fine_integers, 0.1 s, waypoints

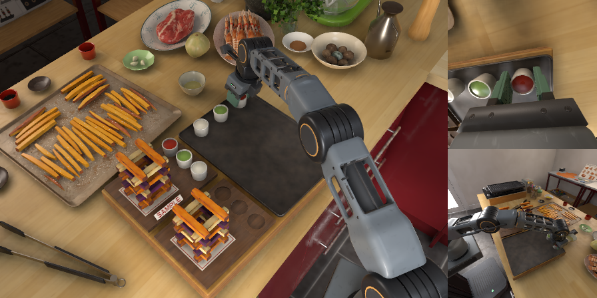R 600 -403 78, 26 -6 -96, -25 -97 -1, 40. Camera 196 384 930, 31 -54 -78, -87 -49 -1
60027,-40261,7805,30623,-3844,4121,3974

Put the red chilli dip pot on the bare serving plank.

59991,-39986,9494,30739,-3884,4090,3541
